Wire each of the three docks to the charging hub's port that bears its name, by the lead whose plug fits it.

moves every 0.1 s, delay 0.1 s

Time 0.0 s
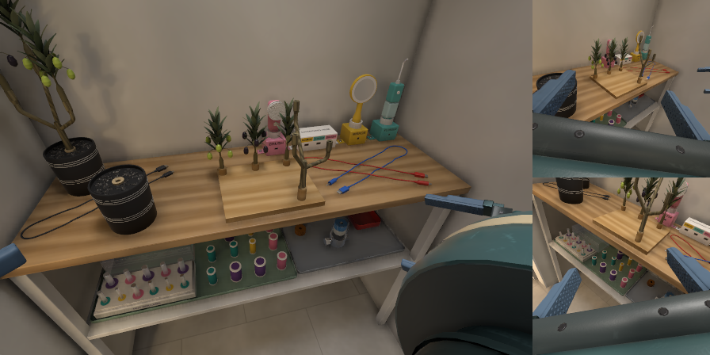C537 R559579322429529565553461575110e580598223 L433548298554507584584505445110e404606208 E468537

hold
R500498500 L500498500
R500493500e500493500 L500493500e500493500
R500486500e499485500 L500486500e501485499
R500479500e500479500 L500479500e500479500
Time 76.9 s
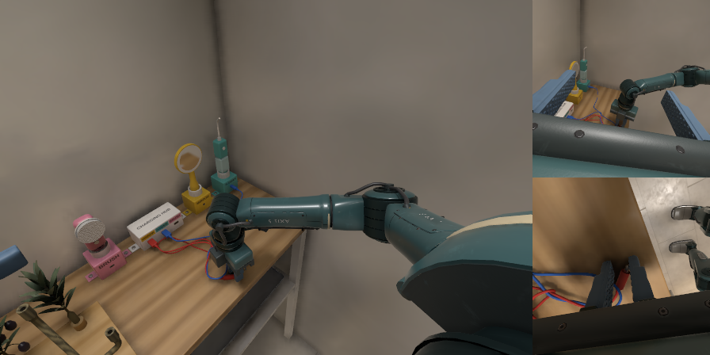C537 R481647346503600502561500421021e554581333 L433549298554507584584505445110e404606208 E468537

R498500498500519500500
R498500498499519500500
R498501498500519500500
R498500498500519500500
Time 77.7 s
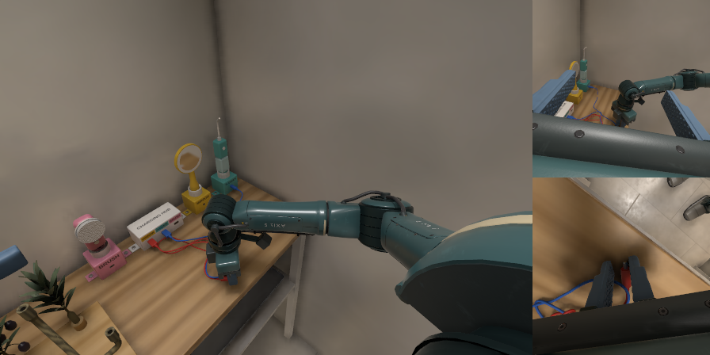C537 R479647344503600501517500401021e552584331 L433549298554507584584505445110e404606208 E468537

R500500500500500500479
hold
hold
hold
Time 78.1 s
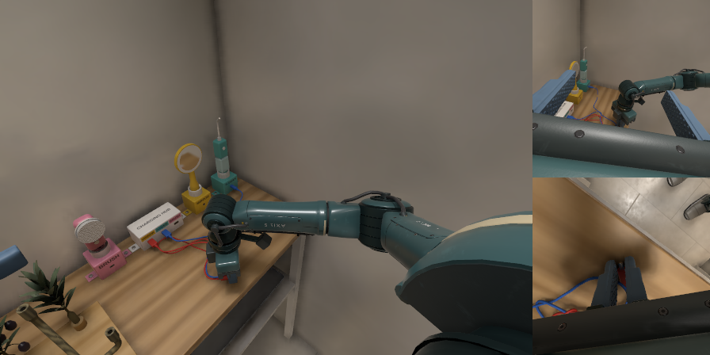C537 R479647344503600501516500401011e552584331 L433549298554507584584505445110e404606208 E468537

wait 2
R502494501500498496500
R503487501501496493500
R505479502503494489500
R507473503504493486500
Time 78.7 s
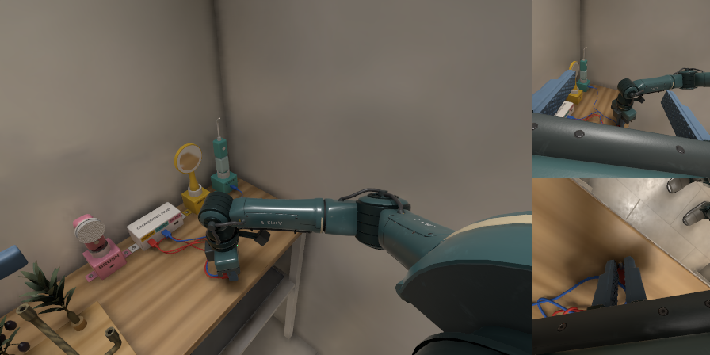C537 R480644345508600501519500402010e550583332 L433549298554507584584505445110e404606208 E468537

R508471506504492485500
R509471510505491485500
R511473515506490486500
R511473517506489487500e490479509
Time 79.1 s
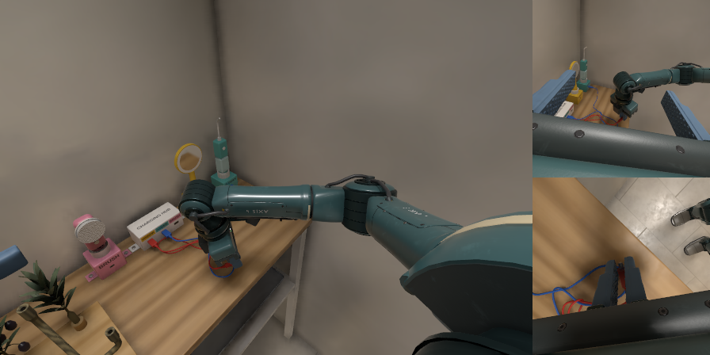C537 R483632347528596510530501405010e544577335 L433549298554507584584505445110e404606208 E468537

R511474518506489487500e491472511
R510473518506489487500e491468511
R510473518506490487500e491465510
R510473518507490487500e492465508
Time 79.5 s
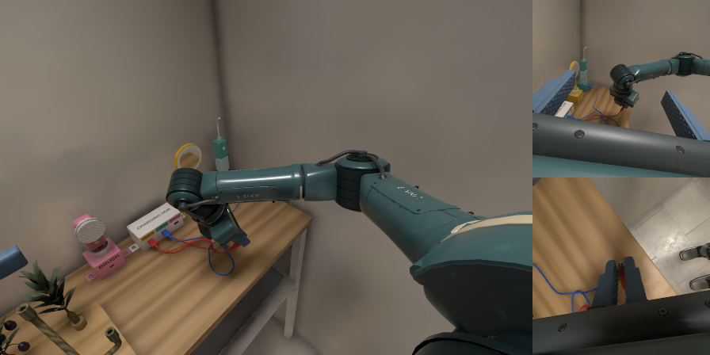C537 R488621355543587524546502411010e540566339 L433549298554507584584505445110e404606208 E468537

R509475517506490488500e493467506
R508478515505491490500e494473504
R506483511504493492500e495480502
R504488508503495494500e496486501
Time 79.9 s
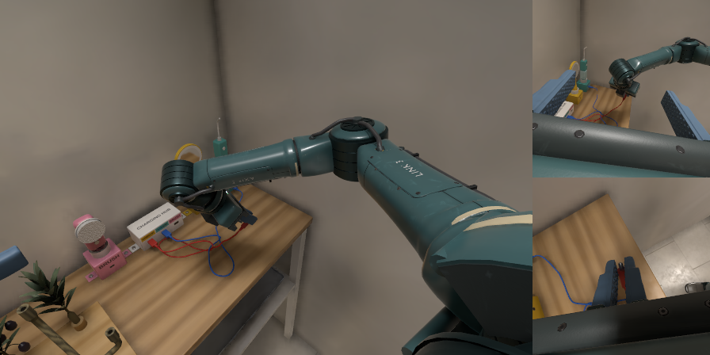C537 R492611362553576538558501418010e537553342 L433549298554507584584505445110e404606208 E468537

R502493504e498491501
hold
hold
hold
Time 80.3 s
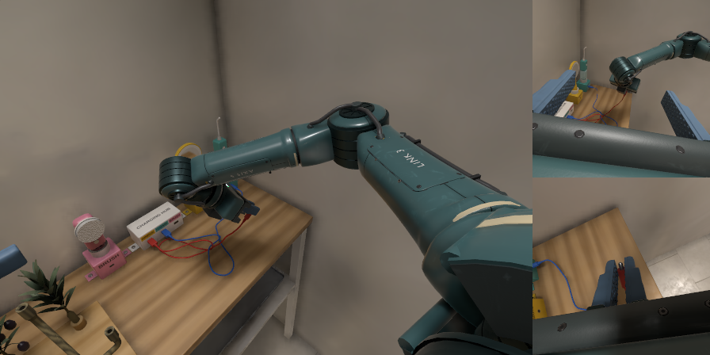C537 R493606364555572543562500421010e537548342 L433548298554507584584505445110e404606208 E468537

R501507505498500502500e502497500
R503515510496499505500e509496501
R505524516493499509500e514499502
R505530520491499512500 Le499502501
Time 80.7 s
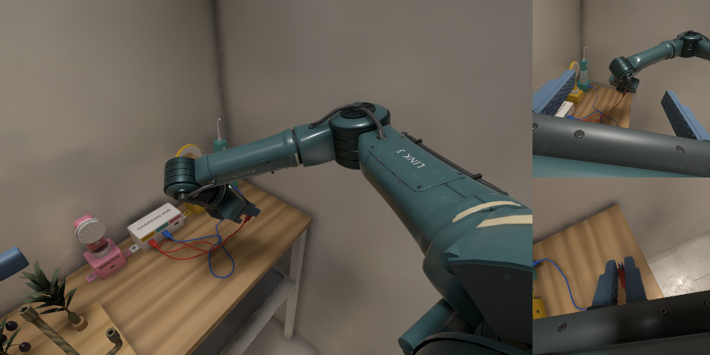C537 R494610366553575541562499421010e538548343 L433549298554507584584505445110e405606207 E468537

R505531523490500513500
R506531523490500514500
R506533523490499514500e520521498
R505532523491499513500
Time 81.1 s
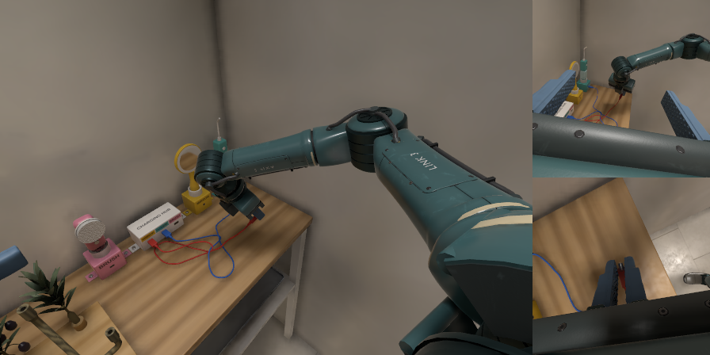C537 R496623375538588529562499422010e546551343 L433549298554507584584505445110e404606208 E468537

R505531522491499513500
R505530521491499513500
R506529519491499511500
R506527515492499510500
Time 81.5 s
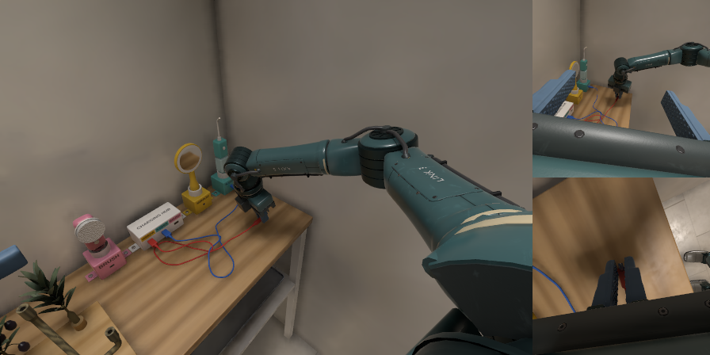C537 R498636384520597516564500423010e551558341 L433548298554507584584505445110e404606208 E468537

R504521510494500508500
R504516505496500505514
R502508502
R501503501500500501500
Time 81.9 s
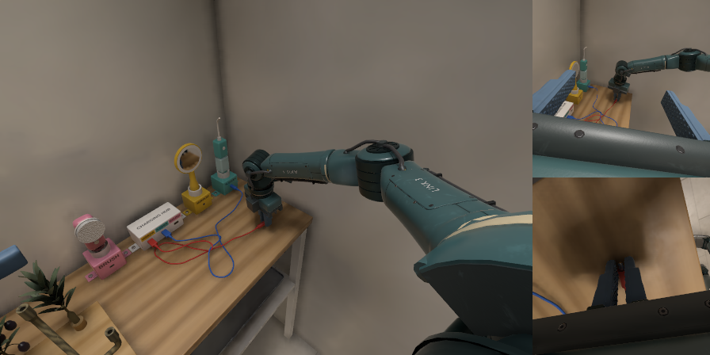C537 R500646389509599507564500423011e550564340 L433548298554507584584505445110e404606208 E468537

hold
R500500499501500499506
R500497499505500494500
R500495499509500489512
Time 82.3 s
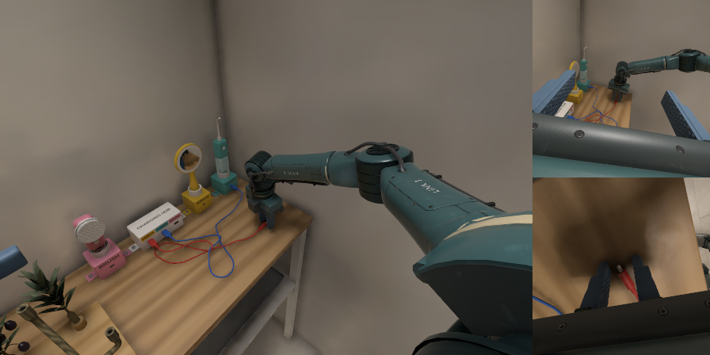C537 R501646389508599507564500423030e550564340 L433548298554507584584505445110e404606208 E468537

R499493500511500486500
R500493500511500486500
R500493499511500486500
R500493499512500486500
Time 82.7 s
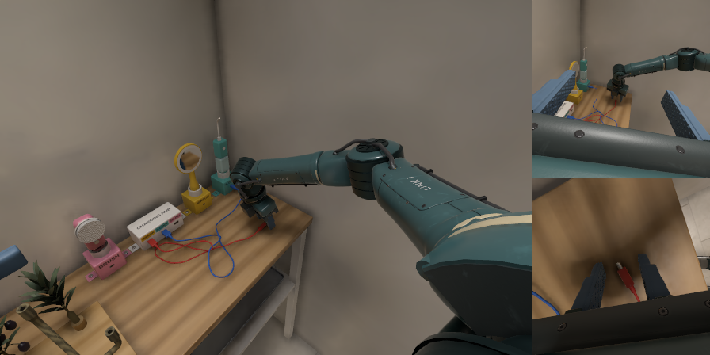C537 R501644389525594521564500423042e546562340 L433548298554507584584505445110e404606208 E468537

R499493500511500488500
R499494500508500490500
R499496500505500494500
hold
